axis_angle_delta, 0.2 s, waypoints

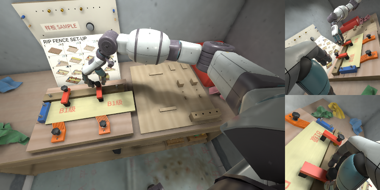R 676 -25 131, 0 -1 -100, 34 94 -1, 36, tips 22 29 153, 34 86 155, 9 86 154. L 636 511 241, 9 -33 -94, -22 91 -35, 119, tips 21 14 152, 30 -130 154, 6 -130 154. Base. Head -27 54. Camera 143 -34 654, 53 -27 -81, -46 -89 0

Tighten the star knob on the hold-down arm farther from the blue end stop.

right position: 0.1 0.1 0.1; rotation: 0.01 0.02 1.00 20.0; gripper: 2.9; thumb: 0.0 0.4 0.0; index: 0.0 -0.5 0.0; middle: 0.0 -0.5 0.0
left position: 0.0 0.0 0.0; index: 0.0 0.0 0.0; middle: 0.0 0.0 0.0
head: 0.1 0.0
